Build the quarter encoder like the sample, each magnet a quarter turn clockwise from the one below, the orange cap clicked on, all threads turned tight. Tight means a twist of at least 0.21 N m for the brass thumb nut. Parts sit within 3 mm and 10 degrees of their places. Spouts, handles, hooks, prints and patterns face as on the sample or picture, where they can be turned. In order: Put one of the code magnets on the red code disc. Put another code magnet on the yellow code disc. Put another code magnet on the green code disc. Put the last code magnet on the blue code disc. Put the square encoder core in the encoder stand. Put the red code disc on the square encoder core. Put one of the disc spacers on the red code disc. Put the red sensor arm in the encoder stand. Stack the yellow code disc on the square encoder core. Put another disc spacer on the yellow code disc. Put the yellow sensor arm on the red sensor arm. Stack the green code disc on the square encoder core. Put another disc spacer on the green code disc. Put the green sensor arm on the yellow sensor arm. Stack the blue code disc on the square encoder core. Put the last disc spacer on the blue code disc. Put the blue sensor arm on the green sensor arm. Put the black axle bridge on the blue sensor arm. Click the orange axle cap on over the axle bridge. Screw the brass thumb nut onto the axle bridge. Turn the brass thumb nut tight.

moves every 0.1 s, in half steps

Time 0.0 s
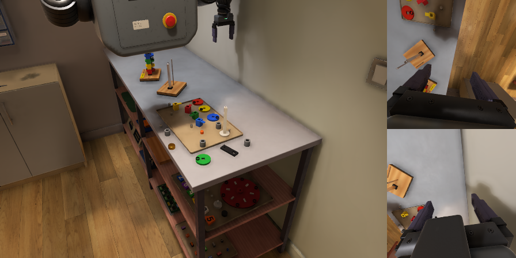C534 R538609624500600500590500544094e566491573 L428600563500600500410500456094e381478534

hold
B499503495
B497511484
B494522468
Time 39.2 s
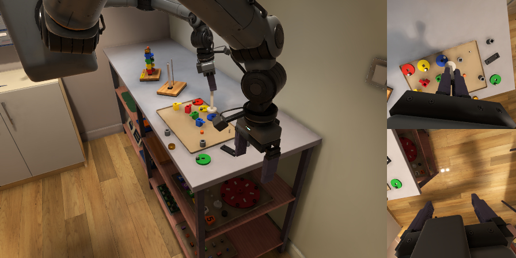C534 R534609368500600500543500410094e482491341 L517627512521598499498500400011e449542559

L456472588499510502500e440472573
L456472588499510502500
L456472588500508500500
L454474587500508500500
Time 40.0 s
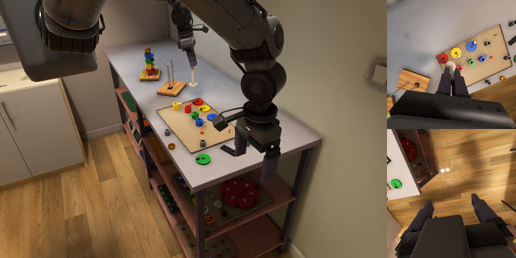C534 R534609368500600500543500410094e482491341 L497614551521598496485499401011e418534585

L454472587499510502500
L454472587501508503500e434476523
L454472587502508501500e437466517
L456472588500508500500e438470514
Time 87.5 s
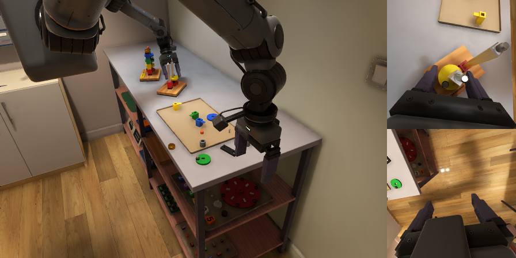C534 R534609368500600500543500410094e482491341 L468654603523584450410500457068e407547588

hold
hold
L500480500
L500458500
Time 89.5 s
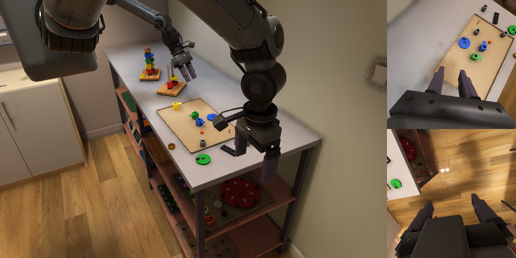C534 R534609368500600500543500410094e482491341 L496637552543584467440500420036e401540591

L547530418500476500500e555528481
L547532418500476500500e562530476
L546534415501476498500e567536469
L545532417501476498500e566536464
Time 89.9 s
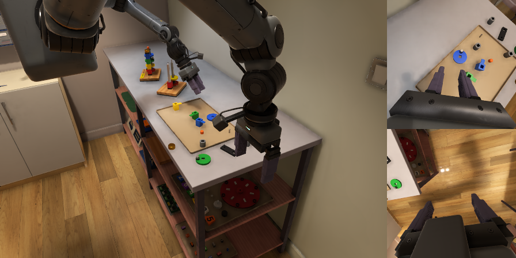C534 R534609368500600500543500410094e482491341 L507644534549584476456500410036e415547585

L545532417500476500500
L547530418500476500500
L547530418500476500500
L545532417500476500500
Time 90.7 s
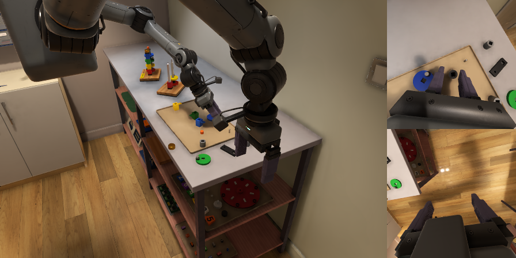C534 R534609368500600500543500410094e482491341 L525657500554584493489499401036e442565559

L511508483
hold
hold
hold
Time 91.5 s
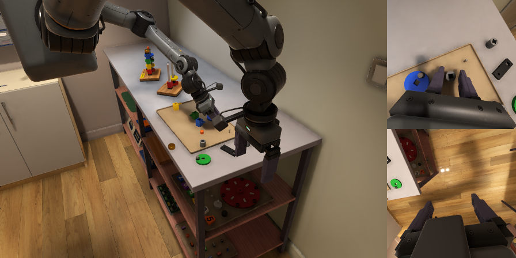C534 R534609368500600500543500410094e482491341 L526663498555584494489500401036e443568554

L502514501
hold
hold
L500500500500500500464
hold
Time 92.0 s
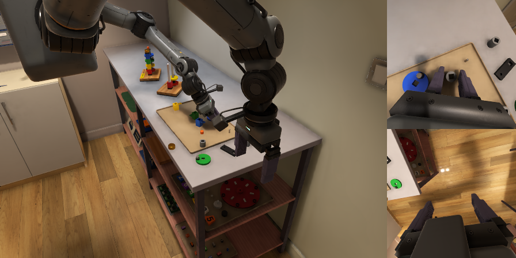C534 R534609368500600500543500410094e482491341 L526664499555584494489500401036e443569554

hold
hold
hold
hold
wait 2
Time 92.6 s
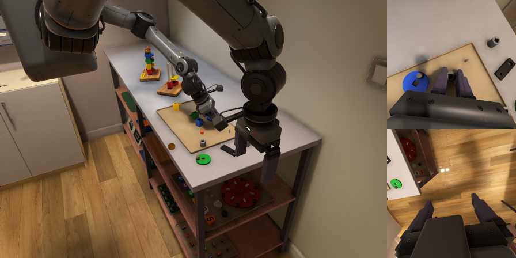C534 R534609368500600500543500410094e482491341 L526664499555584494489500401023e443569554

L496480505
L489462517
L475456550500502500500e476462553
L460460577500506500500
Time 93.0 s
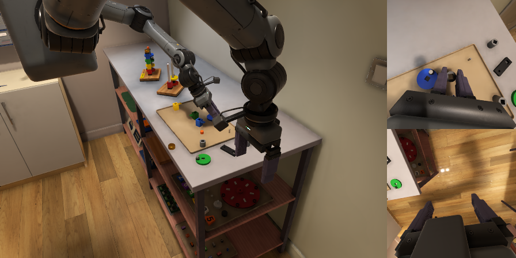C534 R534609368500600500543500410094e482491341 L522656506555583494488500401023e441564560

L453462589500506500500
L451464588499506502500
L452464591500506500500
L452464591500506500500
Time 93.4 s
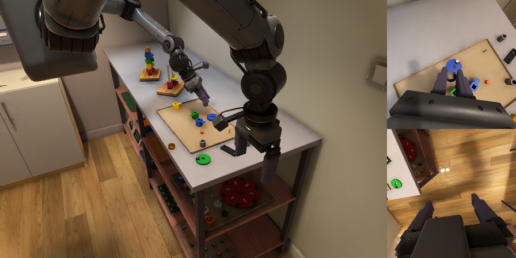C534 R534609368500600500543500410094e482491341 L511648526554583491484500401023e426555577

L450464590500506500500
L452464591500506500500
L452466591500506500500
L453466589500506500500e423464531
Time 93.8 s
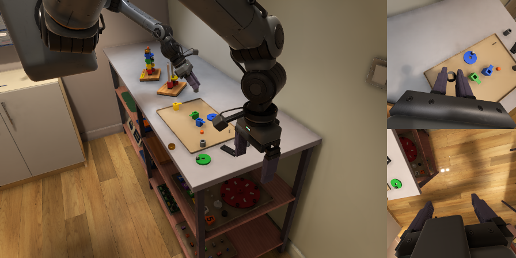C534 R534609368500600500543500410094e482491341 L500640546554583489479500402023e407548588

L452466591500506500500e422460527
L452464591500506500500e421468519
L450464590499506502500
L452464591499504502500
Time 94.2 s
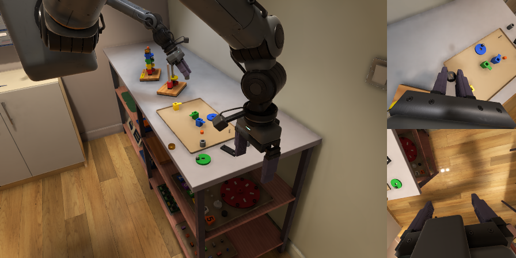C534 R534609368500600500543500410094e482491341 L489632566553583486475500403023e389540592

L452464591500504500500
L453464589500506500500
L452464591502506501500
L452466591502506501500
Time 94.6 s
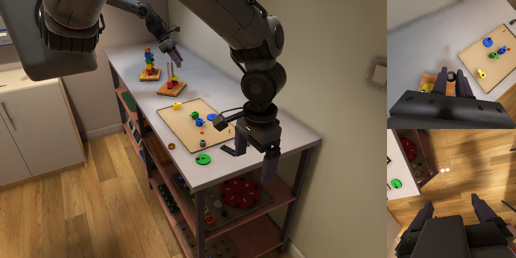C534 R534609368500600500543500410094e482491341 L478624587553584484471500404023e374537593

L452466591500506500500
L454468585500506500500
L465484564
L480502539500502500500
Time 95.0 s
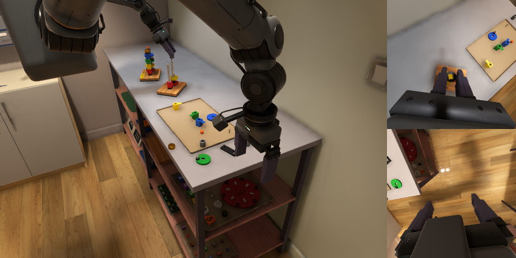C534 R534609368500600500543500410094e482491341 L469619603552583482467500405023e366535592

L492506519
L498502506
hold
hold
L501506498505500504500
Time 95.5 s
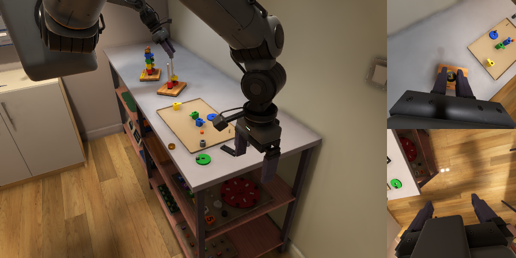C534 R534609368500600500543500410094e482491341 L469619604552583482467500406023e366535592

L503514497511500511500
L504520495514500514500
L504522495515500515500
L502520496516500513500e526490504
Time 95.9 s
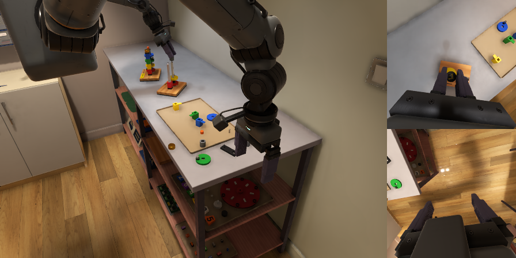C534 R534609368500600500543500410094e482491341 L469623603544589490466506406023e371535592

L503516497513500510500e523494503
L503512499508500507500e519498501
L501512498
L499506502502496501500
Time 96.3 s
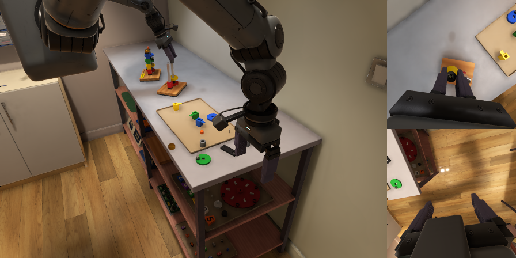C534 R534609368500600500544500410094e483491341 L470626603539592497466511407023e375534593

L497504503501492498500
L496500505499492497500
L496500505499496497500
L496500505493508495500
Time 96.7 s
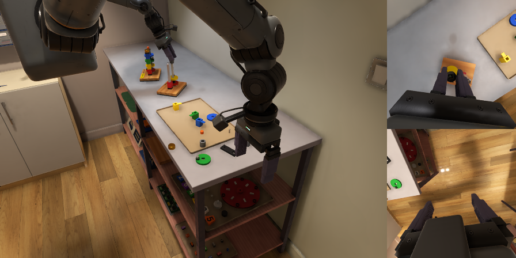C534 R534609368500600500543500410094e482491341 L469627603541591498471511405023e373535593

L494500504486520492500
L493502506480510485500
L495504507480494481500
L496502505487492488500
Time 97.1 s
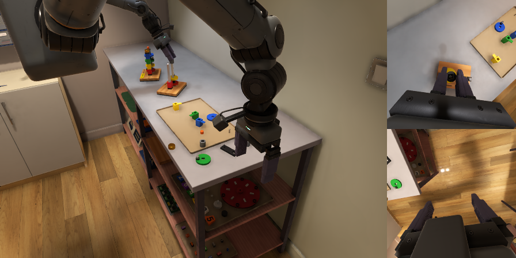C534 R534609368500600500543500410094e483491341 L469627604550585483466501406023e369536592

hold
L497500501500500500500
hold
hold
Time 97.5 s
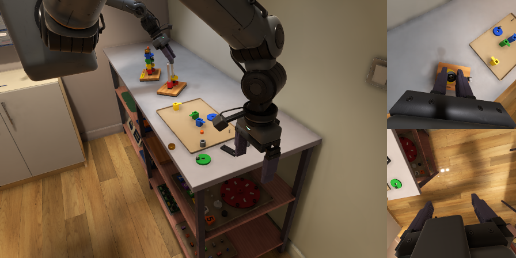C534 R534609368500600500543500410094e483491341 L469627604552584482467500406023e368536592

L498518499500508500500
L498538499500516500500
L499558497501524503500
L499568497501528503500
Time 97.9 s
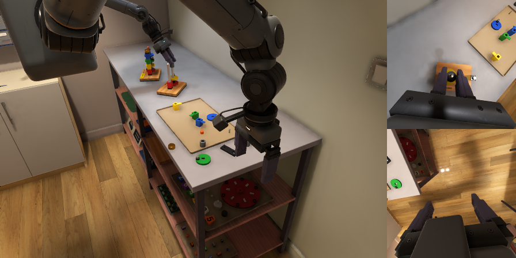C534 R534609368500600500543500410094e483491341 L469634604549584476456500410023e374538593

L499566497500528500500
L501556498500524500500
L501538498500514500500
L500522500500504500511
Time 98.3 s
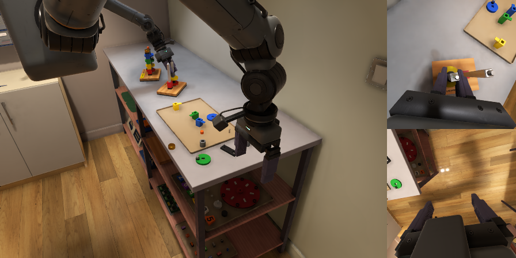C534 R534609368500600500543500410094e483491341 L469647603544584468442500419023e383543592

hold
L500502500
hold
hold
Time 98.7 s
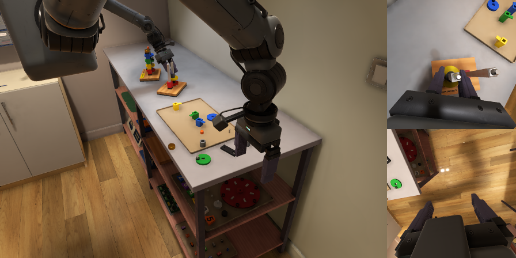C534 R534609368500600500543500410094e483491341 L468648604544584468442500419034e384544592

hold
L500482500500496500500
L499460502500490500500
L501432503500482500500
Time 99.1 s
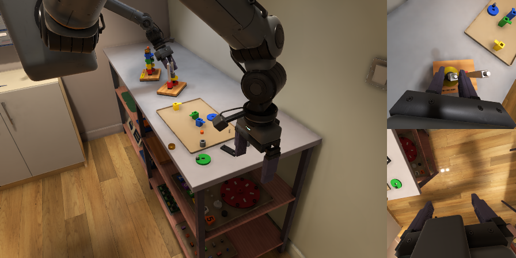C534 R534609368500600500543500410094e483491341 L468642604546584471447500415034e381542593

L503412503500476500500
L502402505500472500500
L501408498500472500500
L503444471500472500500
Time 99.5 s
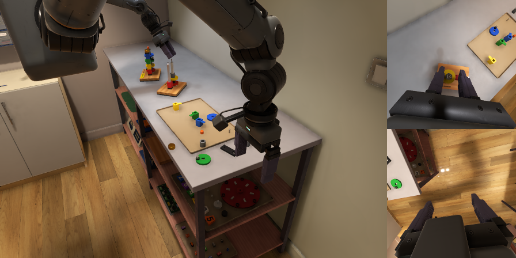C534 R534609368500600500543500410094e482491341 L469622603552584482466501406034e368536592

L506486442499472502500
L508518421499472502500
L509534415500472500500
L506540412500472500500e514506503
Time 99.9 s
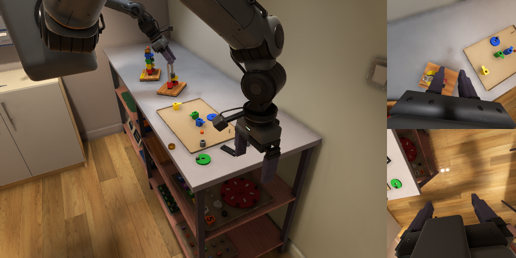C534 R534609368500600500543500410094e483491341 L471626586553584493487500401034e364537591

L507538410500472500500e529506503
L508536411500472500500
L507540410500472500500
L506540412500472500500
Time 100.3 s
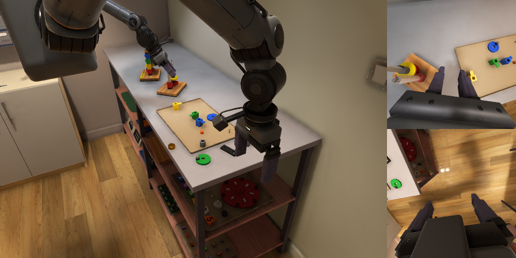C534 R534609368500600500543500410094e482491341 L472635566553584505509500400034e373539592

L506538412500474500500
L508540412500472500500e590532496
L505548418499470502500e600540489
L504562432499470502500e597550479
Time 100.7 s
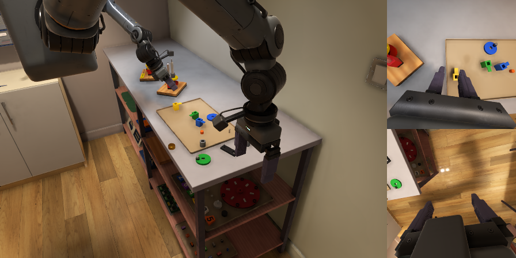C534 R534609368500600500543500410094e482491341 L474645547550585516530500405034e392547591

L503574451500470500500e583558471
L501564472500476500500
L499546491500484500500
L499524502
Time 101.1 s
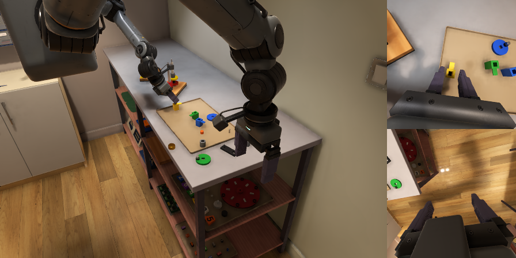C534 R534609368500600500543500410094e482491341 L474657542547585524545500411034e405558586

hold
hold
hold
hold
L500510500
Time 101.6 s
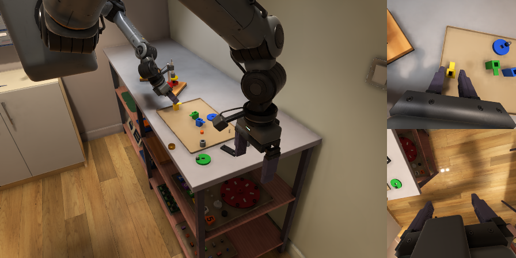C534 R534609368500600500543500410094e482491341 L474658542547585524545500411034e405558586

L500520500
L498532499
L500538500
L500532500
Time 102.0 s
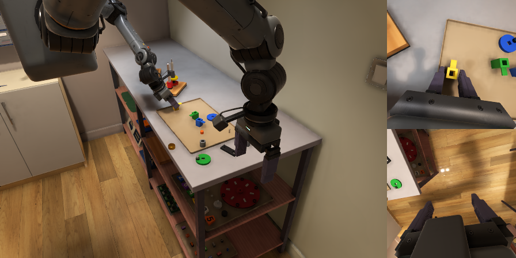C534 R534609368500600500543500410094e482491341 L474665542547585524545500411034e406561585

L500520500
hold
L500502500
L500500500
L500500500499500502466
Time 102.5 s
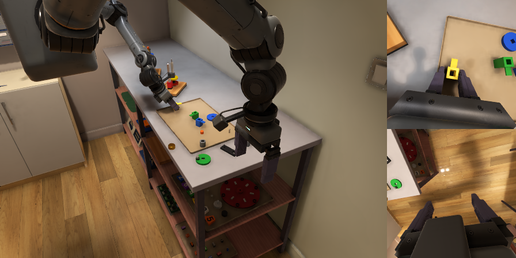C534 R534609368500600500543500410094e482491341 L474667542547585524545500411034e407562584

hold
hold
hold
hold
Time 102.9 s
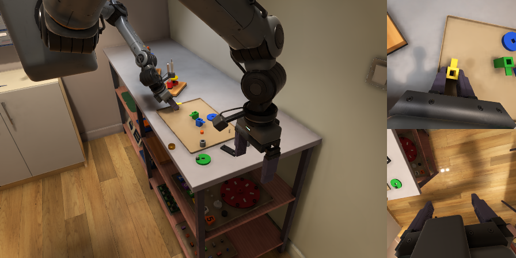C534 R534609368500600500543500410094e482491341 L474667542547585524545500411024e407562584

hold
hold
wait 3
L499482502501496498500
L498460504500490500500
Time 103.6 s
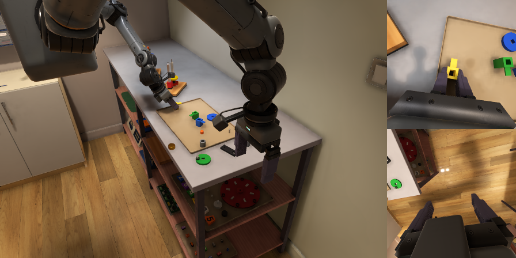C534 R534609368500600500543500410094e482491341 L473665542547585525546500411023e406562584

L497436512497482501500
L495418524500474500500e495488507
L490412539500468500500e505482504
L491414555502468501500
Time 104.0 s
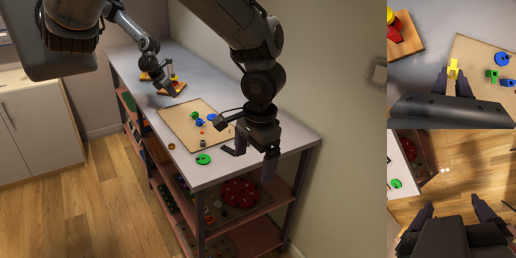C534 R534609368500600500543500410094e482491341 L472648547542585531561499421023e404558586

L487424568501468503500
L485436578501468503500e498448514
L482446586501470503500e492428519
L483452590500472500500e478424517
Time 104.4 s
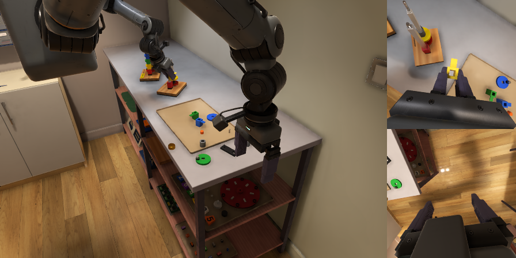C534 R534609368500600500543500410094e482491341 L469633564533585541578500437023e403547589

L480458591500472500500e465440518
L482458592500472500500e462450513
L483460590499472502500e466460510
L482464586499474502500e469466507
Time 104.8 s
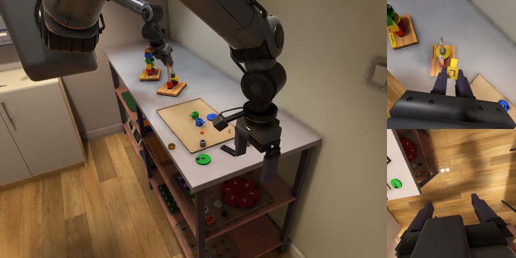C534 R534609368500600500543500410094e482491341 L466625582525585546588500453023e395536592

L486480561500480500500e483472504
L491498537500484500500
L498504516
hold
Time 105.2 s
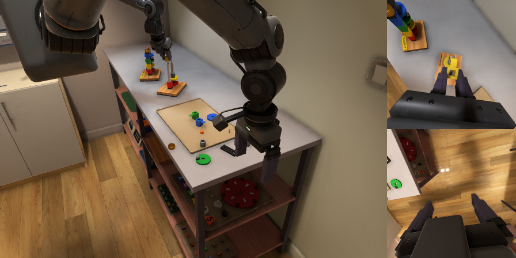C534 R534609368500600500543500410094e482491341 L463622594517586548594500466023e392532592

L500502500
hold
L500502500
L500510500502500501500
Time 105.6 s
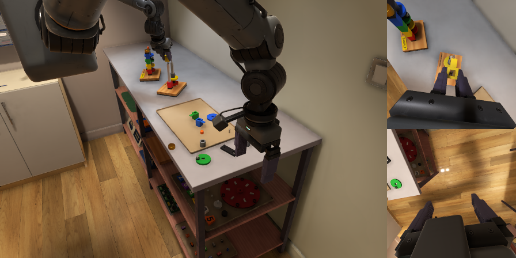C534 R534609368500600500543500410094e482491341 L463622594517586548594500466023e392532592

L499520497
L499520497
L500514500
L502510501
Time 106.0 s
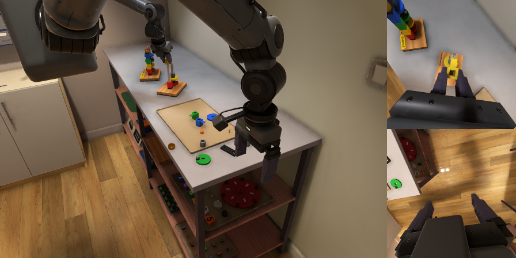C534 R534609368500600500543500410094e482491341 L463626594517585549594501466023e394534592

L500510500
hold
hold
hold
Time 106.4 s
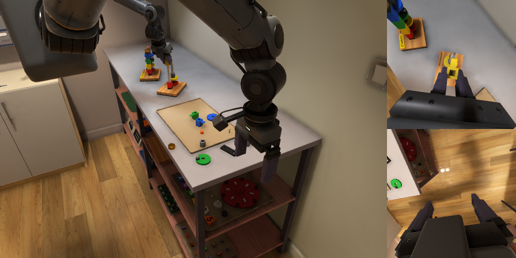C534 R534609368500600500543500410094e482491341 L463627594517585549594501466023e394535592

L500514500
L500532500
L500548500
L500558500
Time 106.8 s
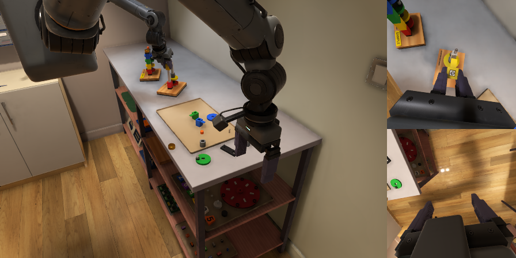C534 R534609368500600500543500410094e482491341 L463635594517585549594501466023e395537592

L500564500
L500564500
L500554500e515518495
L500544500
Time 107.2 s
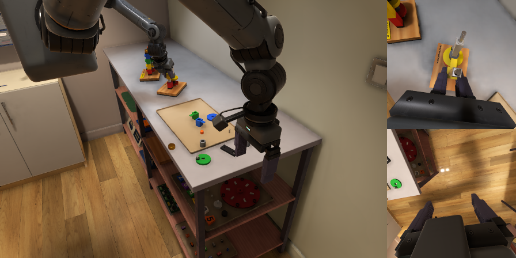C534 R534609368500600500543500410094e482491341 L463648594517585549594501466023e399543591

L500530500
L500520500501500498510
hold
L500502500500500500500
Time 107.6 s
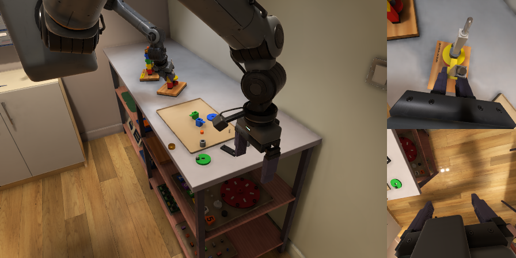C534 R534609368500600500543500410094e482491341 L463652594518585550594500466023e400545590

hold
hold
hold
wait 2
L500482500
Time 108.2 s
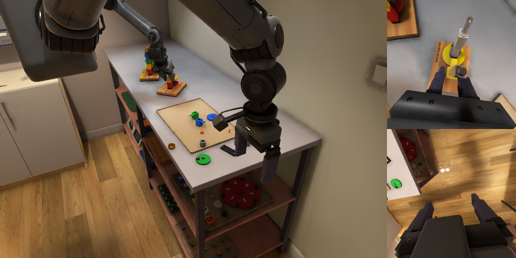C534 R534609368500600500543500410094e482491341 L463652594517585549594500466033e400545590

L500462500
L500436500
L500414500
L499406502e480458507
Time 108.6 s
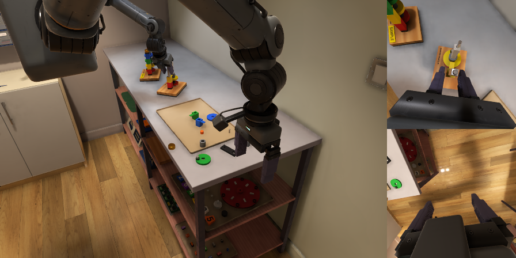C534 R534609368500600500543500410094e482491341 L463639593518585549594500466033e396540592

L499410502e484458507
L502430501
L500454500
L501478498
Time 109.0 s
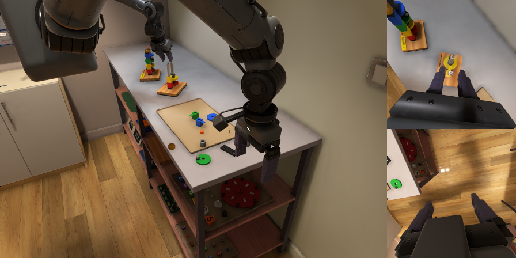C534 R534609368500600500543500410094e482491341 L463623594518585549594500466033e393533592

L500494500
hold
hold
B500499500
B500492500
